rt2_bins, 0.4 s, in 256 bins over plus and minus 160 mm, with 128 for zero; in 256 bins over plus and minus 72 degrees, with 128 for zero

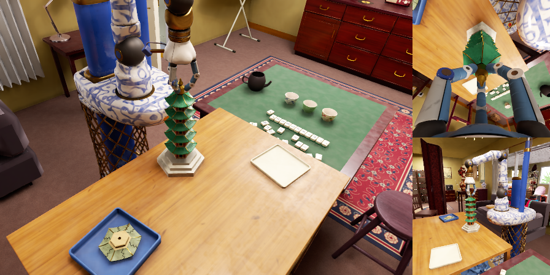R 382 -47 326, 0 0 -100, -34 94 0, 20, tips 0 -17 146, 15 9 146, -17 10 146. Base. Camera 930 -557 757, -49 59 -64, 73 68 5

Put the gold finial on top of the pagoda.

0 128 129 128 128 128 48 247 128 128 128 128 128 128 128 128 128 128 128 128
